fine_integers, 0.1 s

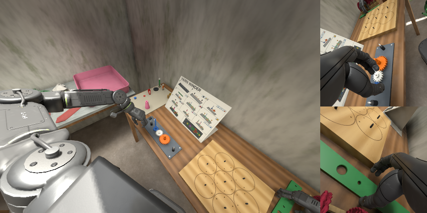R 433 -469 28, 0 0 -100, 48 88 0, 54, tips 13 6 105, 20 72 106, 5 73 105, -8 34 55, -18 33 50. L 377 316 180, -1 0 -100, -24 97 0, 26, tips 12 -20 104, 20 -58 105, 6 -59 106, -9 -34 56, -18 -33 50. Base. Camera 123 39 699, 61 34 -72, 49 -87 0
43271,-46892,2770,7788,30405,-19,5412,1276,593,10464,1978,7247,10560,518,7282,10525,-841,3394,5542,-1809,3294,5016,37719,31583,18001,3753,-31136,-45,2603,1244,-2003,10427,2020,-5830,10517,570,-5903,10559,-863,-3352,5576,-1810,-3297,5021,0,0,0

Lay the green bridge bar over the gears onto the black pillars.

43293,-46888,2139,7786,30407,-14,5411,1290,552,10456,1975,7252,10557,518,7301,10527,-823,3403,5565,-1788,3295,5029,37744,31569,17994,3751,-31140,-48,2616,1248,-2050,10410,2012,-5923,10514,572,-5897,10561,-867,-3344,5576,-1737,-3313,4947,11,-3,0
